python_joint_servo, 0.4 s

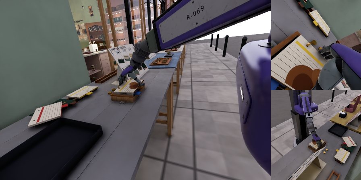R joints 26 74 48 23 -42 -55, 619 -215 854, 3 -17 -98, 97 23 -1, 93, tips 15 -19 118, 22 112 115, 4 111 119, -13 112 115, -29 102 98. Torso joints 700. Base. Camera 176 306 1107, 57 -73 -39, -81 -57 -12
arm.servo_j([0.449, 1.293, 0.048, 0.407, -0.729, -0.963])
arm.gripper.move(0.093)
arm.move_thumb(0.015, -0.019, 0.118)
arm.move_index(0.022, 0.112, 0.115)
arm.move_middle(0.004, 0.111, 0.119)
arm.move_ring(-0.013, 0.112, 0.115)
arm.move_little(-0.029, 0.102, 0.098)
torso.move(0.700)
base.move(0.000, 0.000, 0.000)

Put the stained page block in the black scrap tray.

arm.servo_j([0.447, 1.347, 0.041, 0.381, -0.779, -0.929])
arm.move_thumb(0.014, 0.008, 0.123)
arm.move_index(0.022, 0.094, 0.120)
arm.move_middle(0.004, 0.102, 0.121)
arm.move_ring(-0.012, 0.111, 0.115)
